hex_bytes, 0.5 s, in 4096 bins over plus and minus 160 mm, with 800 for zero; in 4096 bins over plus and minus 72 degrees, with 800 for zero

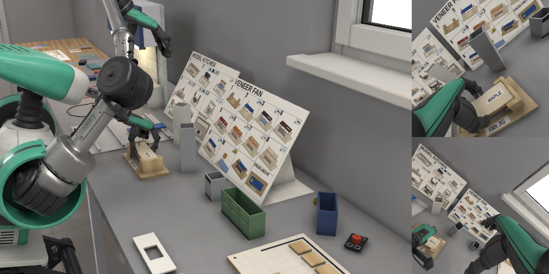R -173 280 1286, 0 100 0, 90 0 44, 96, tips 15 -12 123, 21 106 124, 4 106 125, -13 107 122, -28 104 102. L -216 632 1423, -1 100 0, -91 -1 -41, 44, tips 15 -17 124, 24 -77 125, 6 -76 125, -10 -42 56, -22 -42 51. Base. Camera 685, -1 38 92, 100 1 0

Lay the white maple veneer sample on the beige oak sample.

8008008008008008000008008008008008008008008008008008008008008008008007FB7F88008008008497E596A85880D74281B806743830800800800800800800800800800
